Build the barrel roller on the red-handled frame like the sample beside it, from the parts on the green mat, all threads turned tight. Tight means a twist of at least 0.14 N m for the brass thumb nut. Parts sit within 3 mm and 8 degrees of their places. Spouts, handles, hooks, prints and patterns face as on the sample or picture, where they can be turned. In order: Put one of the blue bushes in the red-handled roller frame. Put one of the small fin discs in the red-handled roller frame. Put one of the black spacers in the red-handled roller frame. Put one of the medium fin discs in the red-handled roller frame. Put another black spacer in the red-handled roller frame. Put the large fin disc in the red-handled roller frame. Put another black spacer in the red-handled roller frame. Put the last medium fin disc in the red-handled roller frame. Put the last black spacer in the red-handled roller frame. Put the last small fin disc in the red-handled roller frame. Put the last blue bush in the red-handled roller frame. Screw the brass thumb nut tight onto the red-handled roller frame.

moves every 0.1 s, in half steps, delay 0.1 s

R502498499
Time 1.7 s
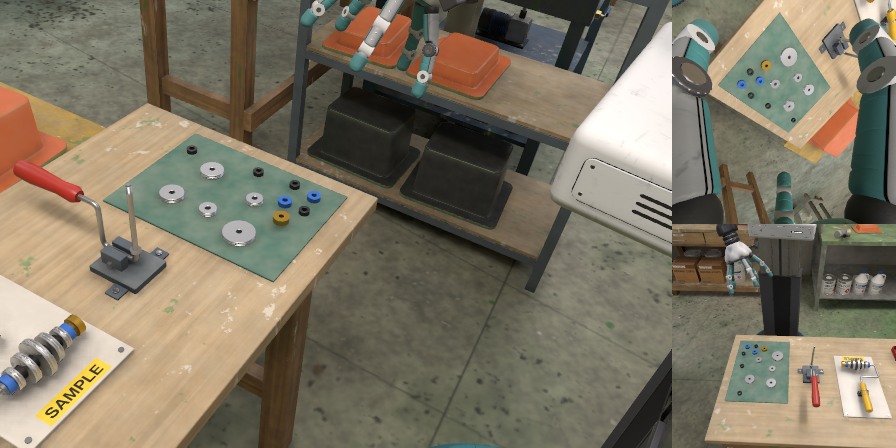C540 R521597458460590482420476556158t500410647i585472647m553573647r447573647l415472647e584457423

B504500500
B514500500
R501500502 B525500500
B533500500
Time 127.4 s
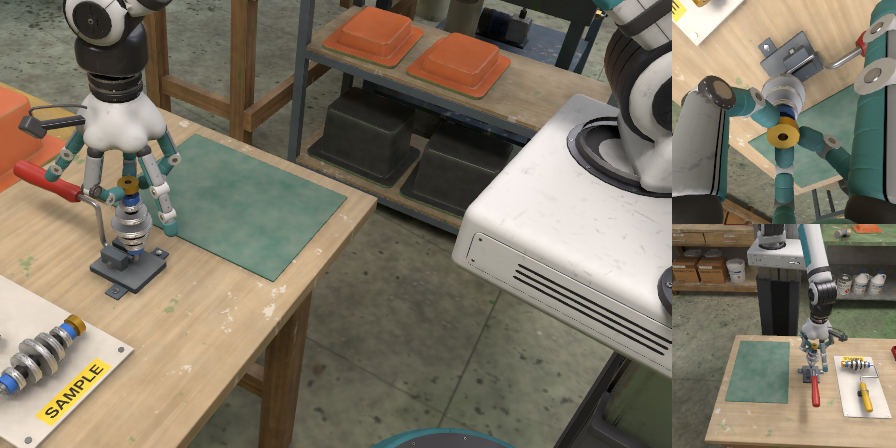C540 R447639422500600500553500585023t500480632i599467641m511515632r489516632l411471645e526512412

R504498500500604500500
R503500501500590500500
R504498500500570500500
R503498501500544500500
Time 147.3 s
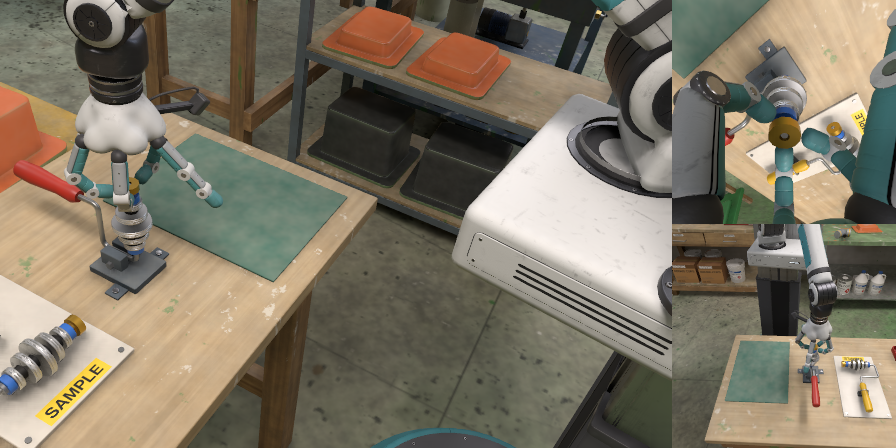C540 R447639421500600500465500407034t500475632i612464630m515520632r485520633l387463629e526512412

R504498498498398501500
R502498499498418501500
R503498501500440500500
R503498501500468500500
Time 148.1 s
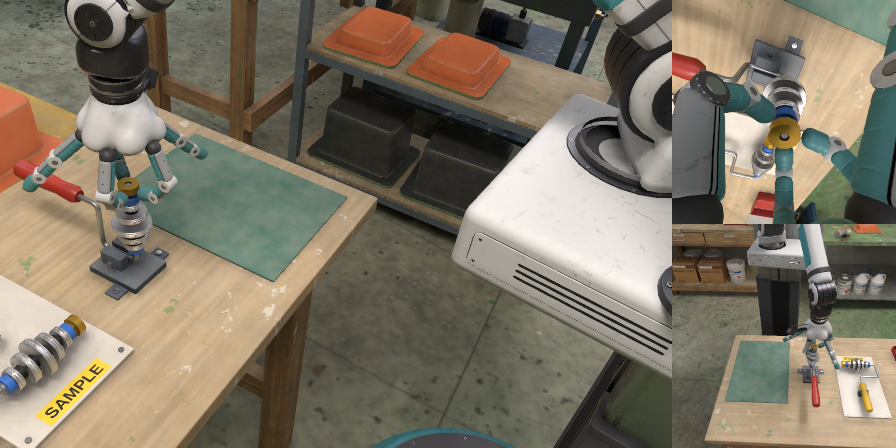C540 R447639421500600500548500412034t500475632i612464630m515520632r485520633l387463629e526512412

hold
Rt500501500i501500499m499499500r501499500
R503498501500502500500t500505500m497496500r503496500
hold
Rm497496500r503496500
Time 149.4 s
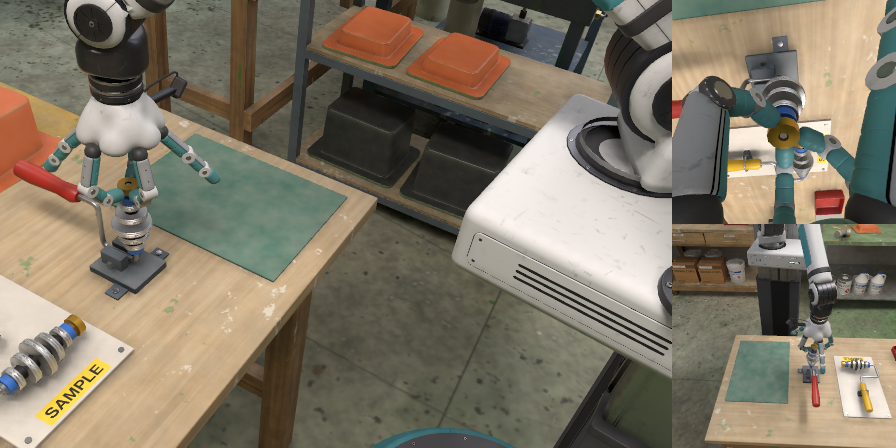C540 R447639421500600500495500400023t500481631i605466636m512516632r489516632l393465634e526512411

R503498501500606500500i496501503l506502504
R503498501501606502500i495501503l506502504
R503498501501606502500i499500501l506502504
R503498501498606501500l506502504
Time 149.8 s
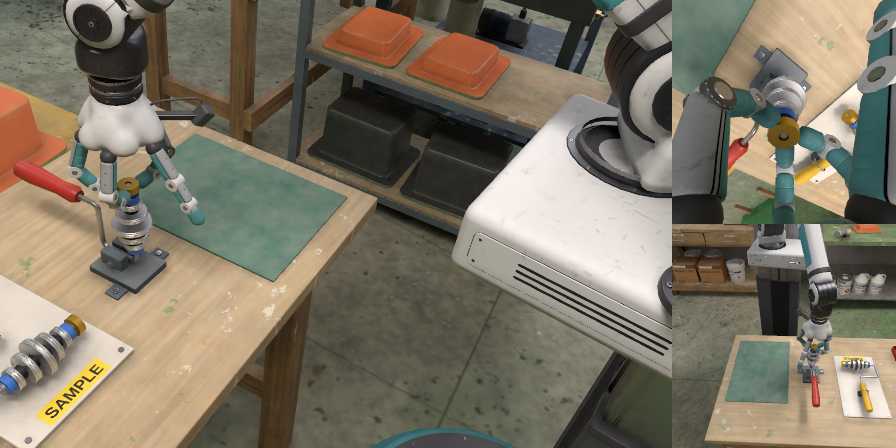C540 R447639421500600501426500432023t500481632i599468640m512515632r489516632l401468640e526512411

R503498501498604501500i499501501
R503498501500604500500i499501501
R503498501500606500500i500501500l501500500
R503498501500606500500
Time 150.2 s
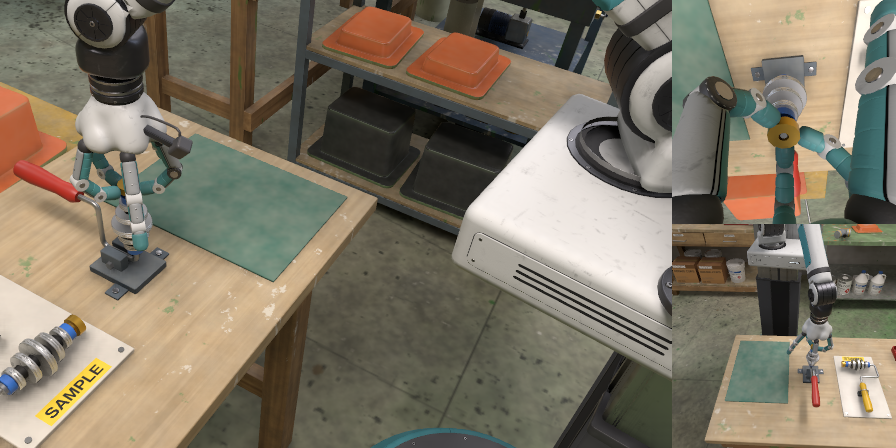C540 R447639421500600500400500504023t500481632i598468641m512515632r489516632l406470643e526512412

R503498501500606500500
R503498501500606500500i502499498l502501501
R503498501501606502500
R504498500501606502500
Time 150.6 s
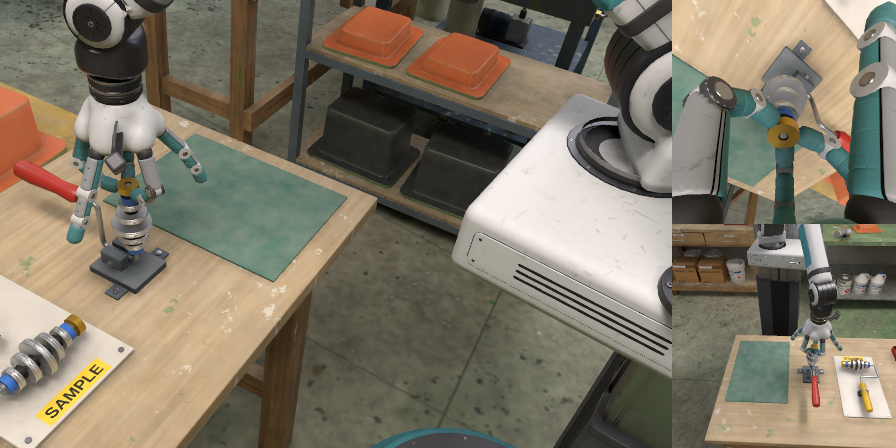C540 R447639421500600500432500574023t500481632i596470643m512515632r489516632l407470643e526512412

R504496500500604500500r502494497l502501501
R503498501500604500500
R503498501500606500500
R504498500500606500500
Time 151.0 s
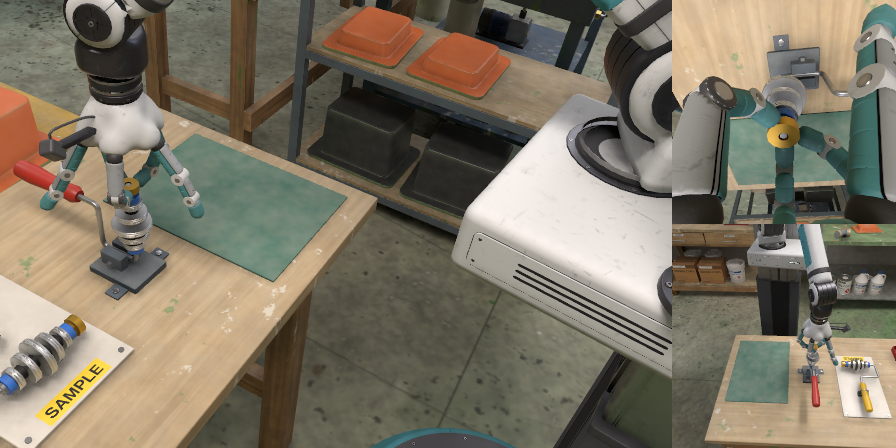C540 R447639421500600500503500600022t500481632i595470643m512515632r489516632l409471645e526512412

R504498500501606502500
R504498500501606502500
R504498500500606500500
R503498501500602500500
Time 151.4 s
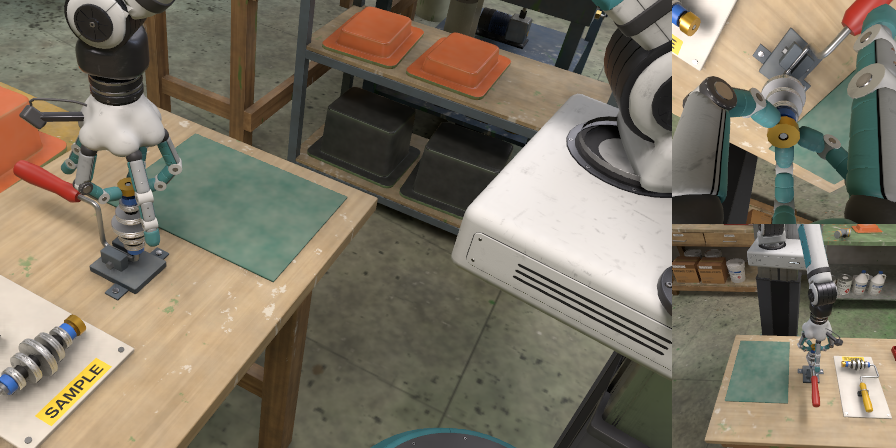C540 R447639421500600500573500568022t500481632i595470643m512515632r489516633l409471645e526512412

R503498501500584500500
R502498499500560500500
R502498499500532500500
hold
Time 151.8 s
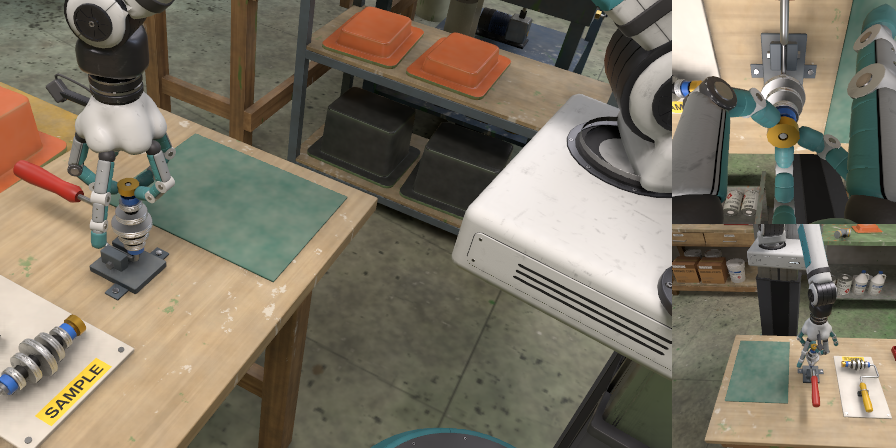C540 R447639421500600500599500513022t500481632i595470643m511515632r489516633l409471645e526512412

hold
Rt500504497i504498497m497497497r501495497l501500500
Rt500501499i501499499m499499499r501498499
R503498501501498502500t500499500i501500500m500501500r500501500l499500500
Rl499500500
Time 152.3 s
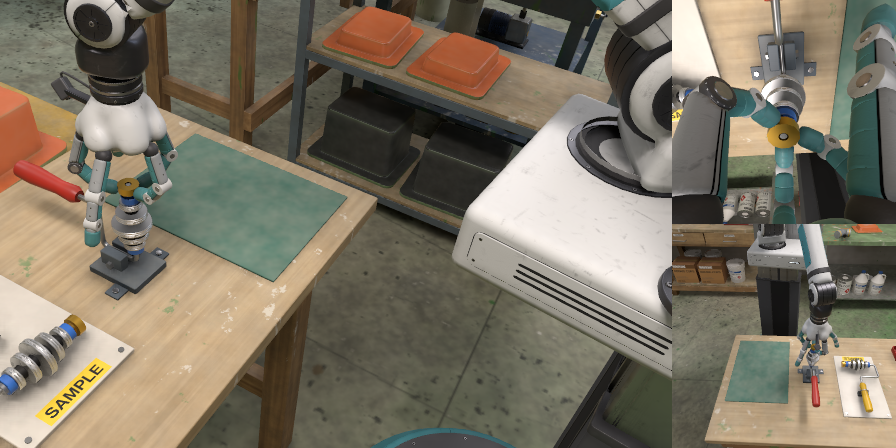C540 R447639421500600500600500508023t500481632i594469644m512516632r489516633l410471645e526512412

R503498501500498500500t500499500i502500499m500501500r499501500
Rt500499500m501501500
R504498500500498500500t500497500i503499498m502503500r497502500l496499498
R504498500500494500500t500496500i503499498m503504500r497503500
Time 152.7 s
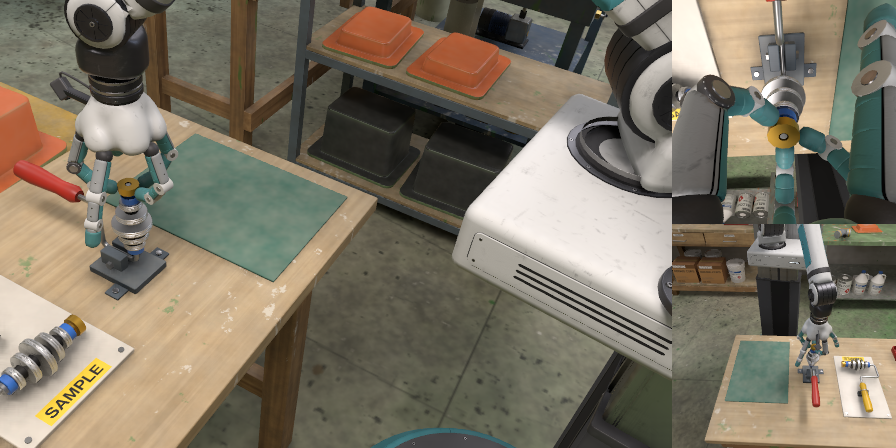C540 R447639421500600500600500510026t500479632i595470643m512517633r488518633l409471645e526512412

R503496501500476500500t500497500i505498496m502502500l493498496
R503496501500454500500i506498496m501501500l489496493
R503498501500426500500i510496493l488496492
R503498501500406500500i514495488l489496492
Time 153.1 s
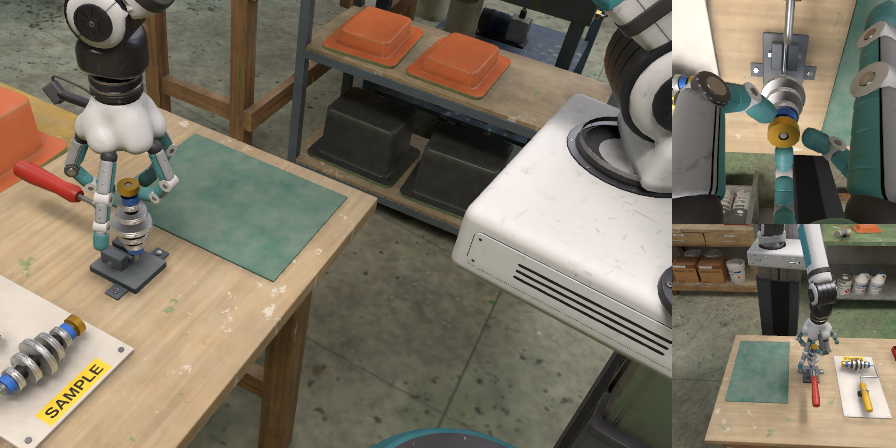C540 R447639421500600500596500527034t500475632i597469642m515520633r485520633l402469641e526512412

R502498499500398500500i511496491l491497493
R502498499498396501500l493498494
R503498501498396501500i507498494l496498496
R503498503500396500500i504499496
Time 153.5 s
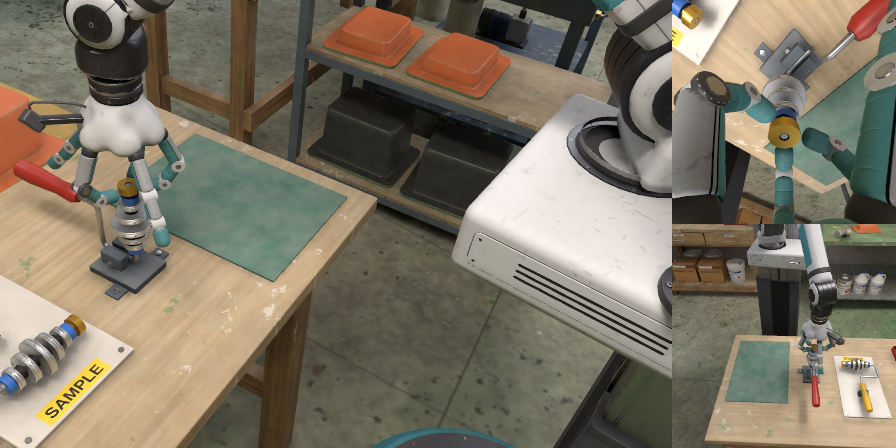C540 R447639421500600500553500585034t500475632i608465633m515520633r485521633l390465632e526512411

R503496501500396500500l498499498
R504498498500396500500i502499498
R504498500500396500500i502499498
R503498501500396500500i504499496
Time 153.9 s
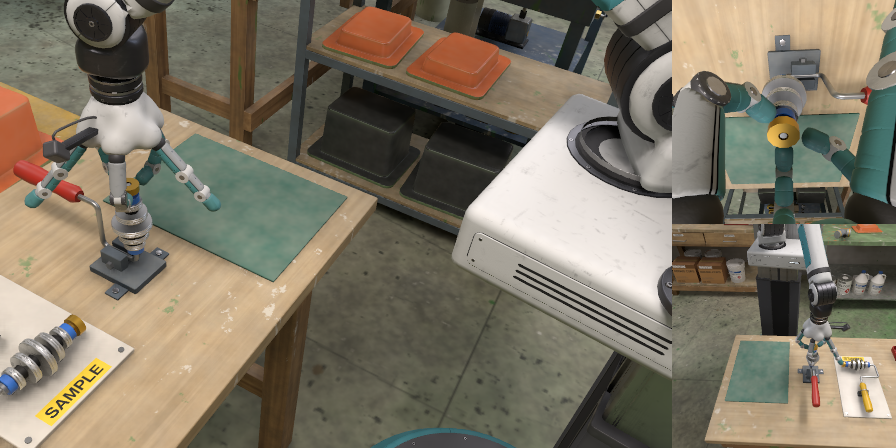C540 R447639421500600500479500598034t500475632i610464632m515520633r485521633l388464630e526512412

R503496501500398500500i501500499
R503498501500398500500i501500499
R503498501500396500500
R503498501500396500500
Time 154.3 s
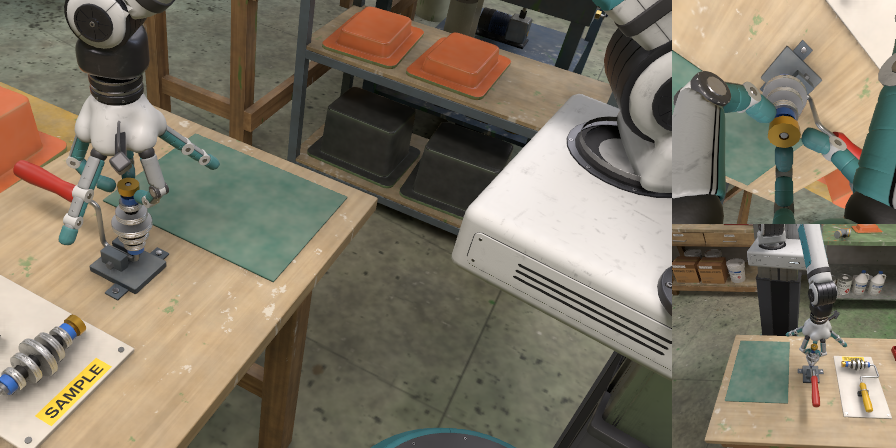C540 R447639421500600500417500556034t500475632i613464629m515520633r485521633l387463629e526512412

R503498501500396500500
R503498501500396500500
R503498501500396500500
R504496500500396500500
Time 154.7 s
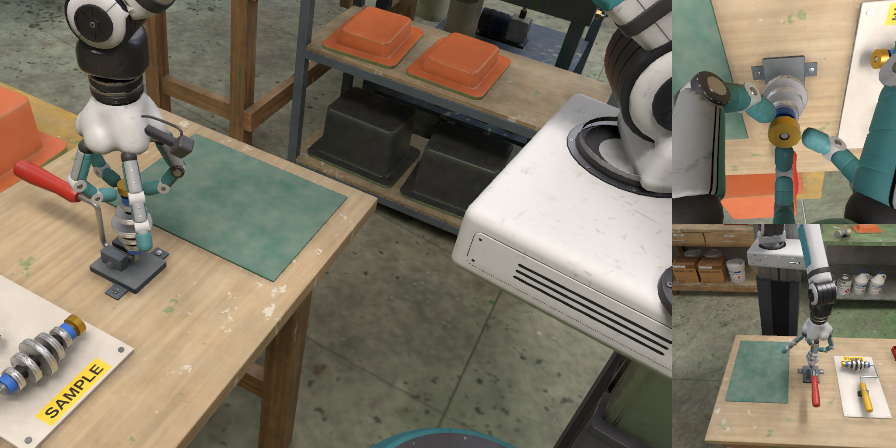C540 R447639421500600500402500482034t500475632i613463629m515520633r485521633l387463629e526512412

R504496498500396500500
R502498499500396500500
R503498501500396500500
R503498501500396500500
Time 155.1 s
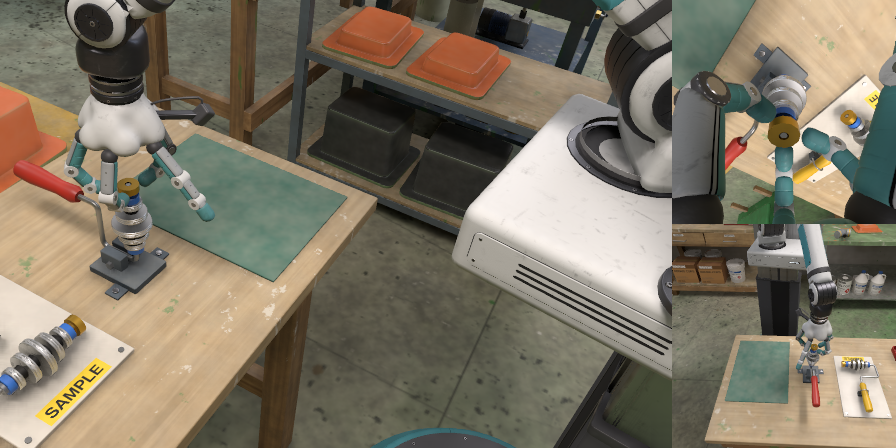C540 R447639421500600500443500418034t500475632i613463629m515520633r485521633l387463629e526512412

R503498501500396500500
R503498501500398500500
R503498501500398500500
R504498500500400500500
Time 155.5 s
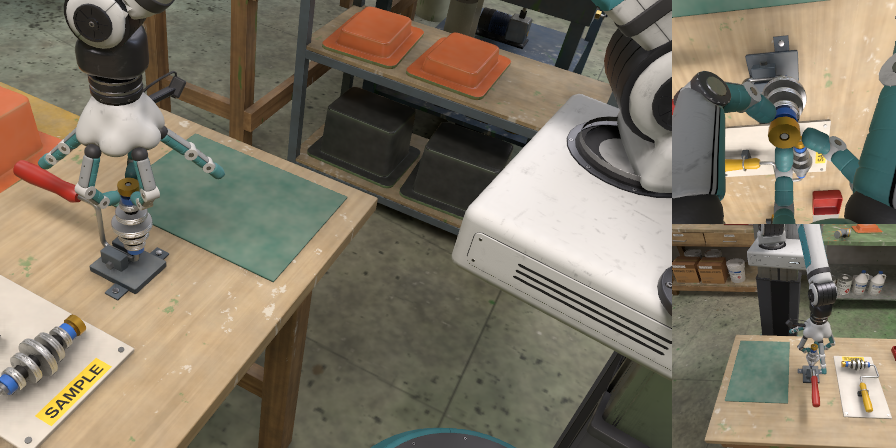C540 R447639421500600500516500401034t500475632i613463629m515520633r485521633l387463629e526512412

R504498500500416500500
R502496499500440500500
R502496499500468500500
R503498501
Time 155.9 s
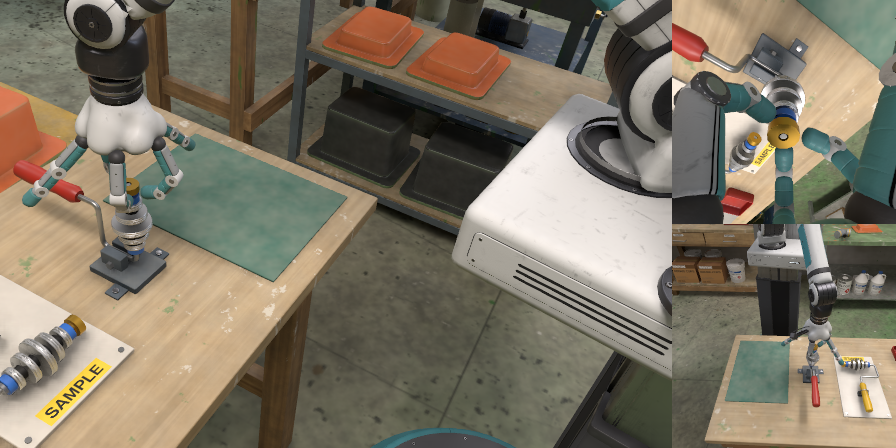C540 R447639421500600500570500428034t500475632i613463629m515520633r485521633l387463629e526512411

hold
hold
Rt500501500m499499500r501498499
Rt500505500m497496500r503495499
R503498501498502501500r503496500
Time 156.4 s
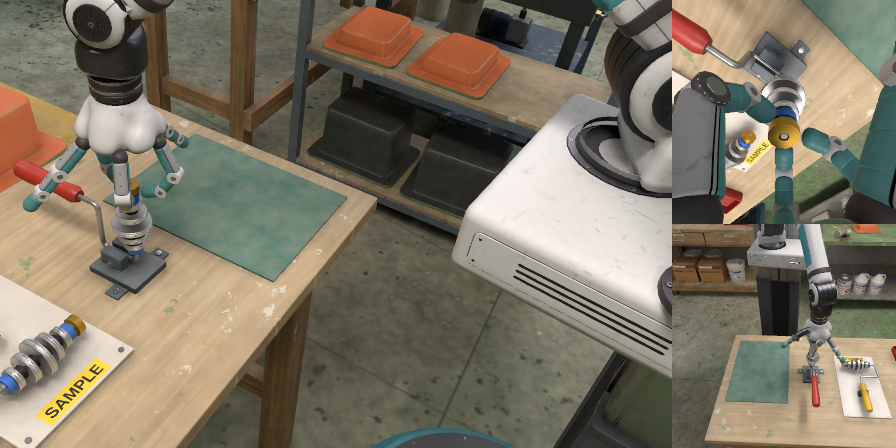C540 R447639421500600500573500432033t500476632i613463629m514519633r485520633l387463629e526512412

Rt500504500m497496500r503496500
R504498500501502502500t500504500r503496500
R504498500501506502500t500502498i499500501m498498498r502498498l501500500
R503498501500524500500t500507494i495501504m495494494r505494494l503501503
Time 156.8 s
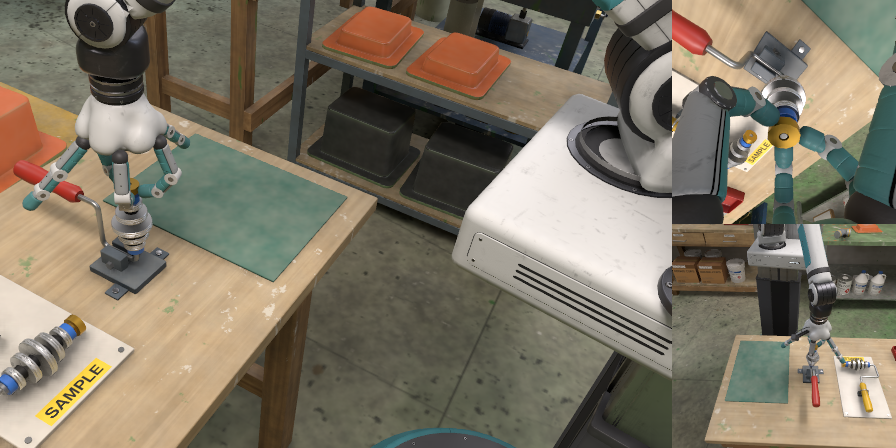C540 R447639421499600500572501430024t500480633i613463629m512516633r488516633l387463629e526512412

R503498501500548500500t500512490i494502505m492490491r507490491l506502505
R503496501500574500500t500513490i494502505m492490491r507490491l506502505
R503496501500594500500t500512492i494502505m492490492r507489492l507502505
R502496499500602500500i494502505l506502505
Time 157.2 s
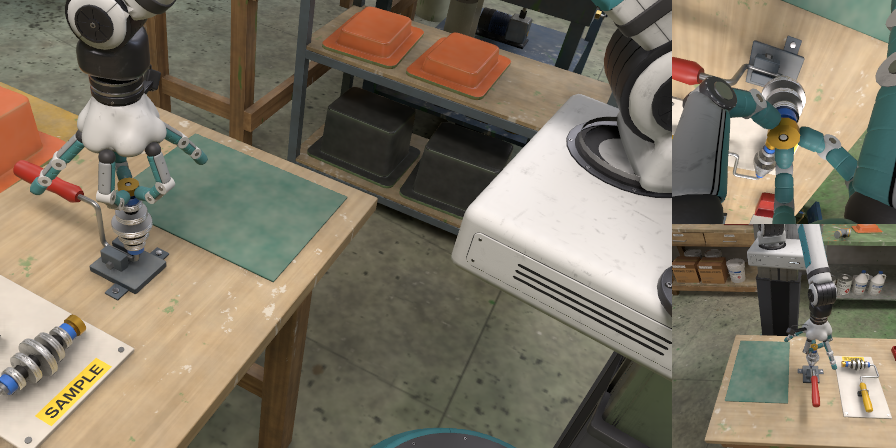C540 R447640421500600500537500407022t500482631i607465634m512515632r489516632l394465635e526512412

R502496499500604500500i494502504l506502504
R503496501500604500500i494502504l506502504
R503496501500604500500i494502504
R503496501500602500500i493502504m491490492l505502503
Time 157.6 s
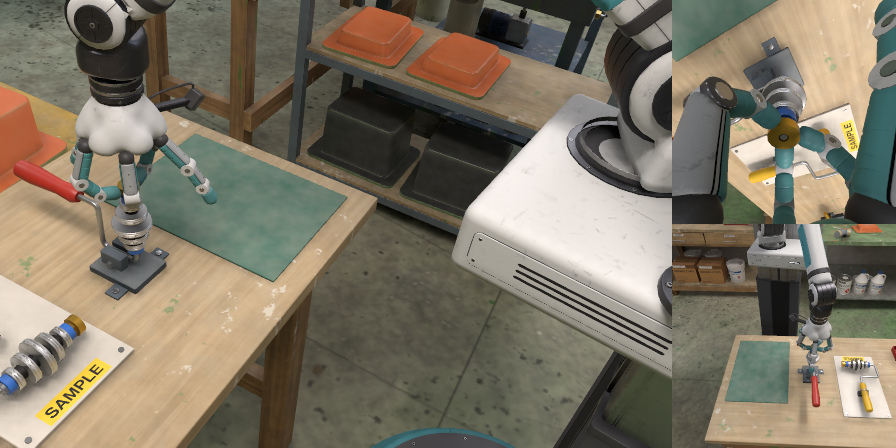C540 R447640421500600500462500408022t500482631i600468639m512515632r489516632l402468640e526512412

R503496501500602500500i493502504l505502503
R503496501500604500500i494502503
R503496501501604502500t500512491i495502503l503501502
R503496501501604502500
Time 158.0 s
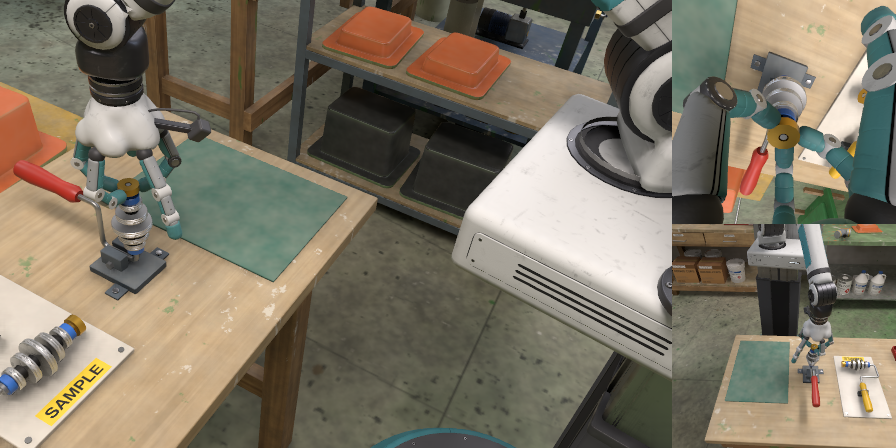C540 R447640421500600500408500460022t500482631i592470644m512515632r489516632l406470643e526512412

R503496501500604500500
R503496501500604500500
R503496501500602500500
R503496501500602500500
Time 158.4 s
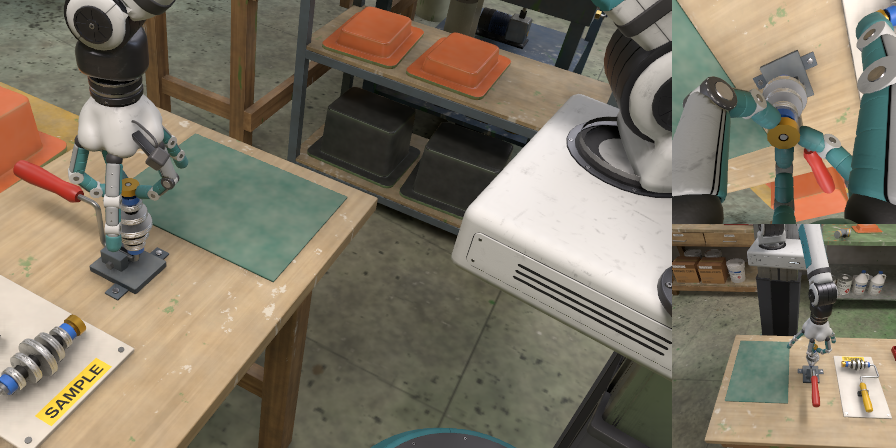C540 R447640421500600501406500535022t500482631i590471645m512515632r489516632l408470644e526512411

R503496503500604500500
R503496501500604500500
R503496501501604502500
R503496501501604502500
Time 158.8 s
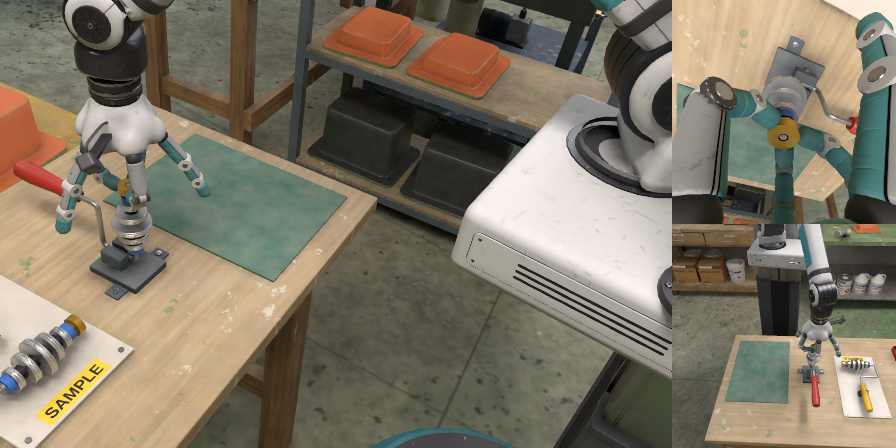C540 R447640421501600500457500590022t500482631i590471645m512515632r489515632l408470644e525512411

R504496500498600501500
R504496500498582501500
R504496500500562500500
R503496501500552500500m490491491r506489491l499500499
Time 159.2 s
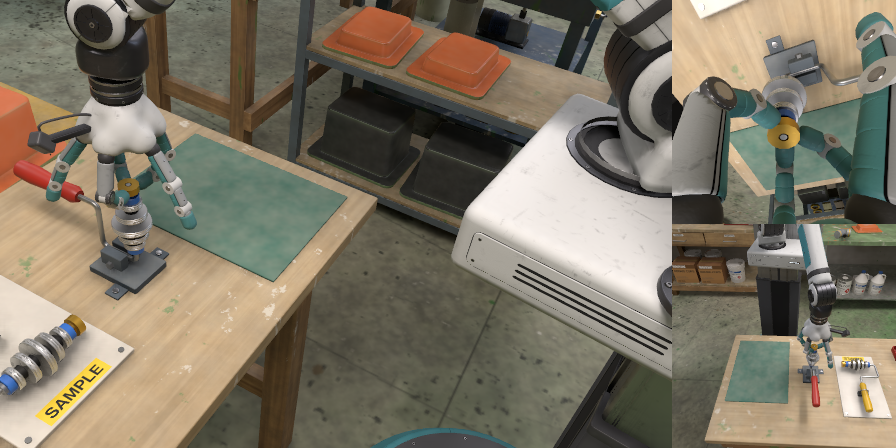C540 R447640421500600500521500598021t500482631i590471645m512515632r490516632l408470644e526512412

R503496501500552500500
R503496501501552502500
R503496501501552502500r504487491l502500501
R503496501500552500500
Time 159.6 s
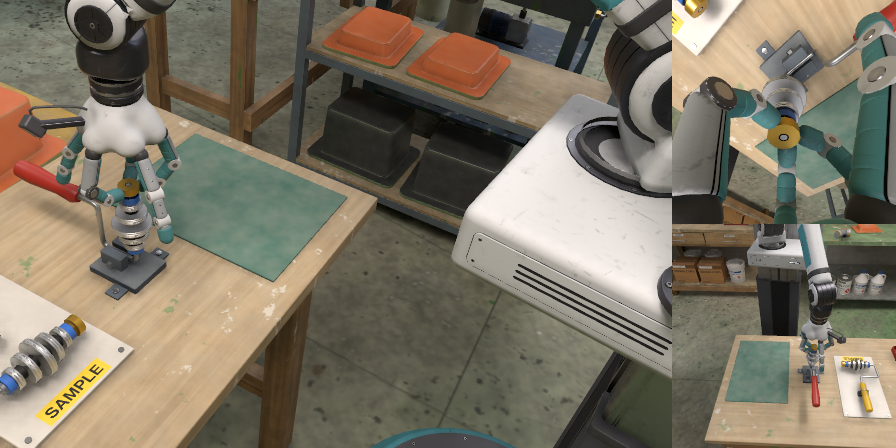C540 R447640421500600500556500583021t500482631i590471645m513514632r492517632l407470644e526512412

R503496501500552500500
R503496501500552500500m489493491r502486491
R504496500500550500500
R505496497500532500500m490495493
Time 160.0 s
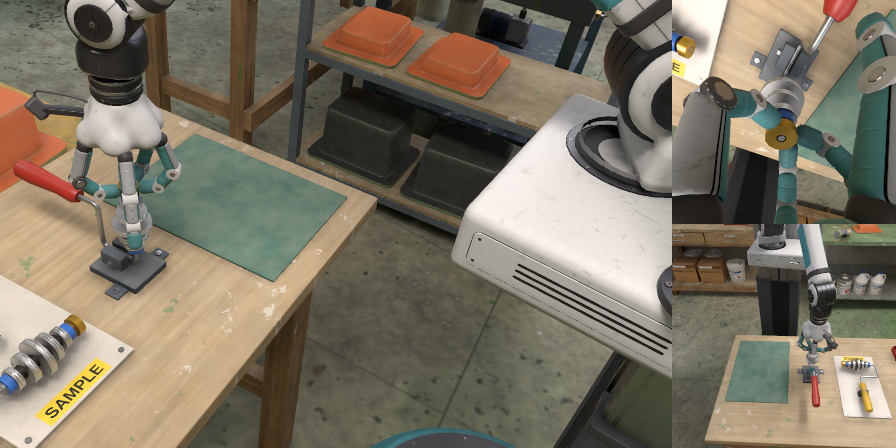C540 R446640422500600500583500556020t500482631i590471645m512512631r492518632l409470645e526512412

Rm490496494r501484490
hold
Rr499483490
Rt500509494m494496496r503488493
Rt500503498m497499499r500495498
Rt500499500m500501500r499500500
R505498496500498500500r499500500
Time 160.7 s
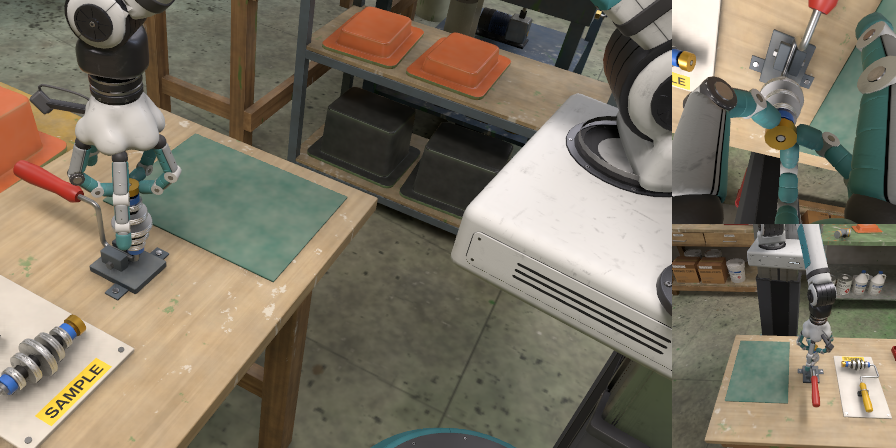C540 R447640422500600500588500548021t500481632i590471645m512511631r493519632l409470645e526512412

R505498496t500499499m499501499
Rm499501499r499500499
R505498497500498500500t500497500m500502499r497502500
Rt500493500i508497496m503508499r493504499l493498496
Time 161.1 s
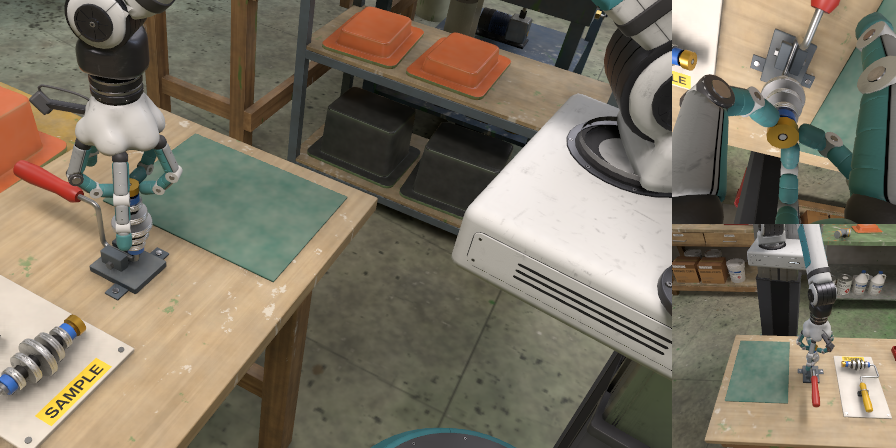C540 R447640422500600500587500548025t500479631i590471645m514513632r493520632l409470645e526512412

R504496500500498500500t500489501i513496492m505513500r490506500l487496492
R503486501500498500500t500489504i513496492m507516503r490507503l487496492
R503470501t500490507i511496492m506512508r491508508l488496491
R509444500i511496491m504506507l491497492
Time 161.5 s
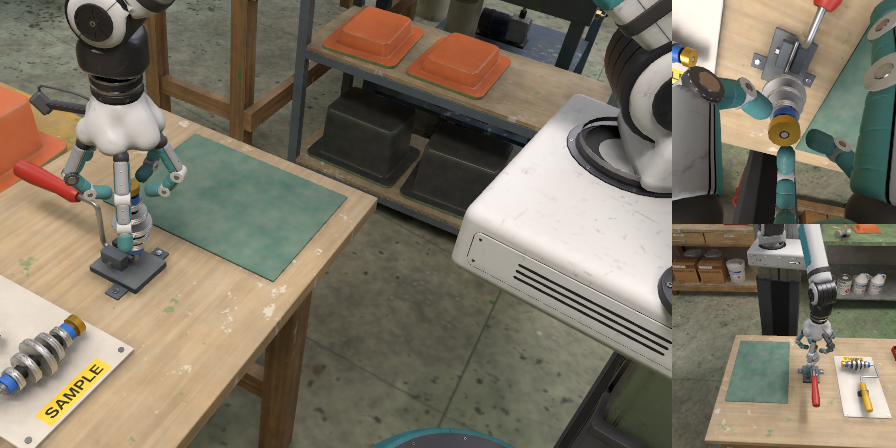C540 R447639421500600500587500550045t500469633i600468639m518525632r483525632l399467639e526512411

R519422498i509497492m502502505l492498493
R540412495
R558416493l496499497
R565432492
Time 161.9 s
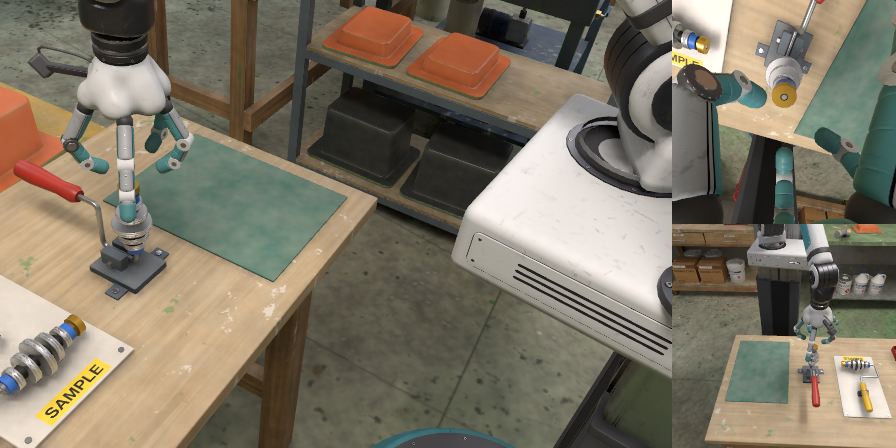C540 R451624421499600500587500550060t500463639i611464630m523531639r478531639l389464631e534503410

R561452494
R547474496t500499501
R530486497
R514492498
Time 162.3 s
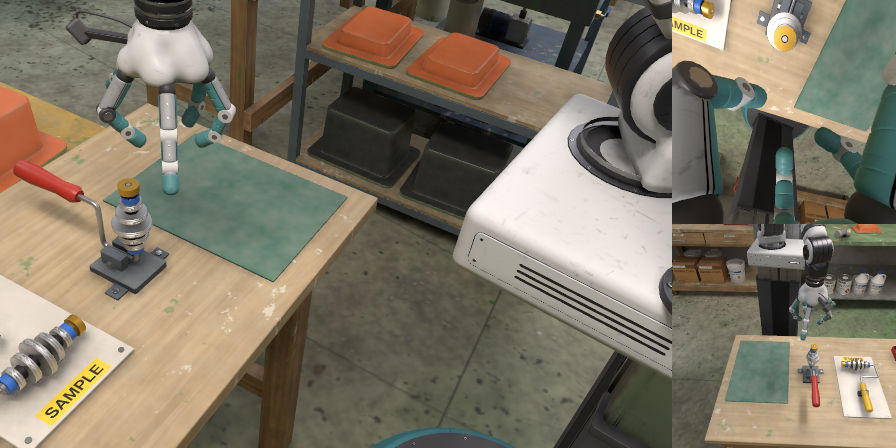C540 R463613419499600500587501550060t500463639i612464629m523531639r478531640l387463629e547493409

R506496499
hold
hold
hold
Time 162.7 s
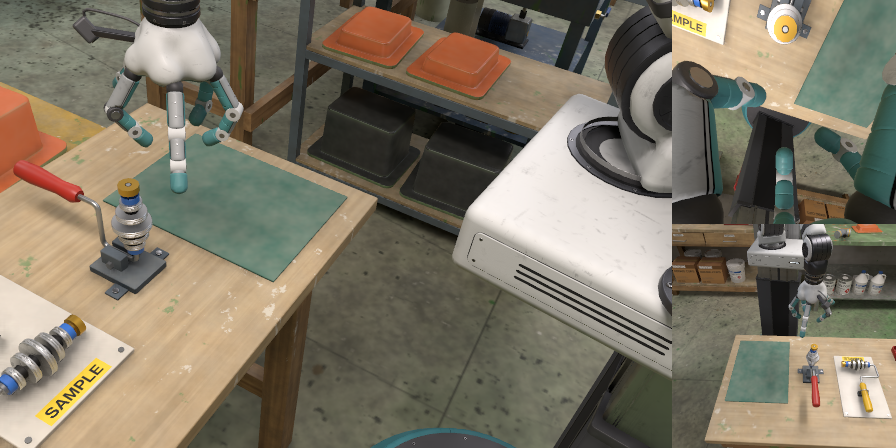C540 R464613419500600500587500550061t500462640i612464629m523531639r478531640l387463629e548492409

hold
hold
hold
hold
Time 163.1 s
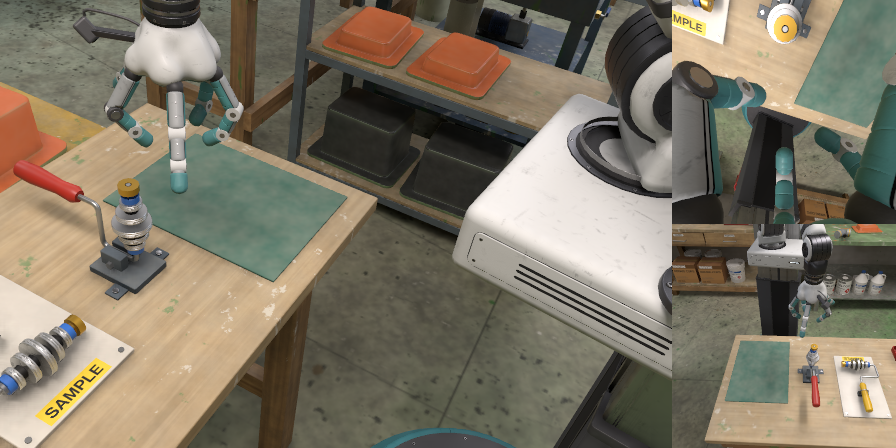C540 R464613419500600500587500550061t500462640i612464629m523531639r478531640l387463629e548492409

hold
hold
hold
hold
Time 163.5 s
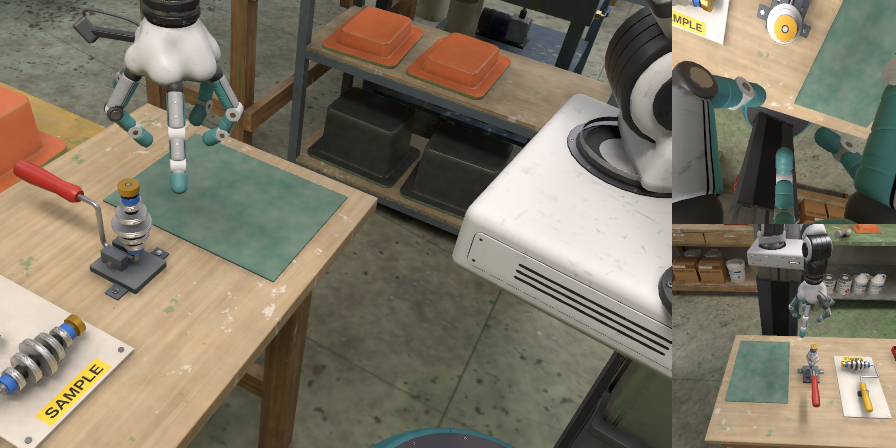C540 R464613419500600500587500550061t500462640i612464629m523531639r478531640l387463629e548492409

done
